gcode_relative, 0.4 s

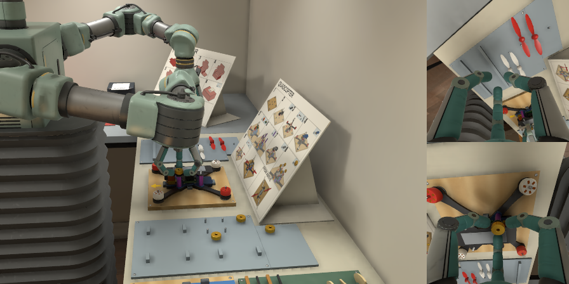R 410 -29 58, 0 0 -100, -83 56 0, 30, tips 0 -23 133, 20 11 132, -20 11 133. L 448 304 130, 0 0 -100, 100 -5 0, 25, tips 0 21 147, 18 -10 147, -18 -10 146. Base. Camera 364 -1097 572, 12 92 -37, 99 -12 2

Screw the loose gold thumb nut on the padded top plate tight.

T1 G91 G1 X-0.3 Y0.0 Z0.6 A0.0 B0.1 C48.2 S29.3
T2 G91 G1 X0.0 Y0.0 Z0.0 A0.0 B0.0 C0.0 S25.6
